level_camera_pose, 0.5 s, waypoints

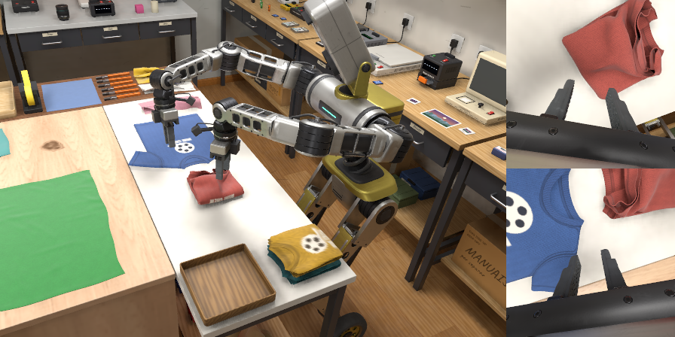R -235 794 1235, 9 98 -19, 43 -21 -88, 31. L -51 797 1089, -3 100 -3, 30 3 95, 47. Base. Camera 1767, 3 58 81, 100 -5 0
R441698559509598481543479412031 L487699522497600497530503595047 B500500500

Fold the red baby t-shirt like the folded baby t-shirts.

L488702517500600499475501597050
